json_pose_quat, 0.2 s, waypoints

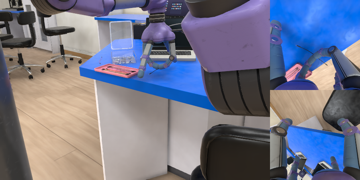R 679 -365 961, 52 -9 -85, -13 98 -18, 195, tips 0 -110 179, 109 0 179, 0 109 179, -109 0 179. L 709 97 791, -3 -7 -100, 6 -100 7, 0, tips 0 6 162, 137 0 165, 0 -8 162, -137 0 165. Camera -104 -419 1078, 73 58 -36, 61 -79 -4
{"right": {"position": [0.679, -0.365, 0.961], "rotation": [0.266, -0.086, 0.957, -0.070], "gripper": 0.195, "thumb": [0.000, -0.110, 0.179], "index": [0.109, 0.000, 0.179], "middle": [0.000, 0.109, 0.179], "ring": [-0.109, 0.000, 0.179]}, "left": {"position": [0.709, 0.097, 0.791], "rotation": [0.037, 0.999, 0.028, -0.017], "gripper": 0.000, "thumb": [0.000, 0.006, 0.162], "index": [0.137, 0.000, 0.165], "middle": [0.000, -0.008, 0.162], "ring": [-0.137, 0.000, 0.165]}}

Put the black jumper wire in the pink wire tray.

{"right": {"position": [0.679, -0.364, 0.961]}, "left": {"position": [0.709, 0.097, 0.821], "rotation": [0.103, 0.994, -0.028, 0.036], "thumb": [0.000, 0.004, 0.160], "index": [0.137, 0.000, 0.164], "middle": [0.000, -0.003, 0.158], "ring": [-0.136, 0.000, 0.165]}}
